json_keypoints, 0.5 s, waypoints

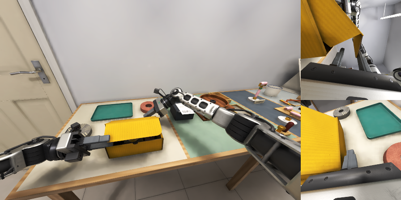R 573 -66 67, 3 81 -59, 100 -3 0, 0. L 377 90 134, 0 -100 1, -35 0 94, 41. Base. Camera 129 -15 430, 85 -15 -50, -17 -99 0
{"right": {"points": [569.7, -163.2, 136.9, 562.8, -65.7, 66.6, 582.8, -66.3, 66.6]}, "left": {"points": [377.0, 210.5, 133.8, 366.9, 90.6, 162.8, 387.9, 90.4, 106.0]}, "base": [0.0, 0.0, 0.000]}

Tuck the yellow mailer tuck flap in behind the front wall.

{"right": {"points": [569.8, -163.2, 136.9, 560.8, -65.6, 66.6, 584.9, -66.4, 66.6]}, "left": {"points": [385.0, 223.1, 153.5, 375.8, 103.1, 192.5, 394.7, 103.0, 115.0]}}
